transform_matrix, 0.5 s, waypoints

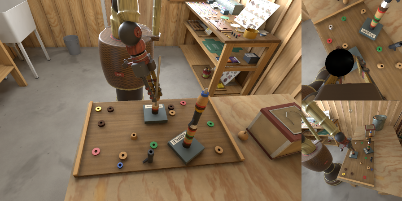R 486 275 144, 6 38 -92, 99 -17 -1, 31. Camera 1018 332 622, -72 -10 -69, -18 98 4
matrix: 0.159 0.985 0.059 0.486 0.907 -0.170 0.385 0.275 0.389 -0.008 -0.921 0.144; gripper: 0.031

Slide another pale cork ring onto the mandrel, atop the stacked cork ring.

matrix: 0.159 0.985 0.062 0.485 0.907 -0.171 0.385 0.274 0.390 -0.005 -0.921 0.103; gripper: 0.042
